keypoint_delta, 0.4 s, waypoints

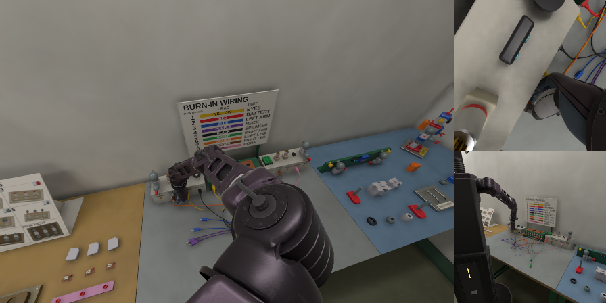R -259 745 403, -71 69 -13, 70 71 -6, 4, tips 10 33 103, 20 49 106, 4 51 105, -9 36 47, -18 35 43. Base. Head -60 46. Camera 795, 0 72 69, 100 0 0

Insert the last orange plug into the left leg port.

R498499509502501503496495504t508535477i495476487m499480489r500500500l500500500 B500500500 E501500
